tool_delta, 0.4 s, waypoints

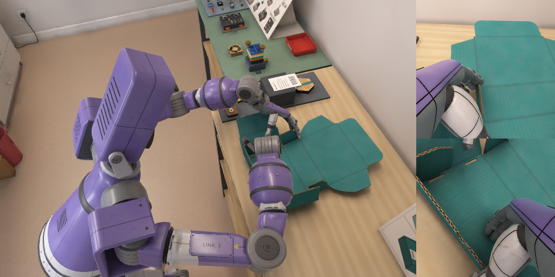R 91 1005 615, -35 90 -25, 73 43 53, 64, tips 15 8 125, 20 87 124, 4 86 126, -13 86 122. L 170 972 786, 7 80 -59, -91 -19 -37, 96, tips 15 15 122, 22 -112 121, 3 -114 123, -12 -109 120. Base. Camera 1898, -8 77 63, 100 10 0

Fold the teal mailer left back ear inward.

R498505517505499500516t499503499i503524496m500511501r500500500 L505532489498500498500t500500500i498507503m501510502r500500500 B500500500
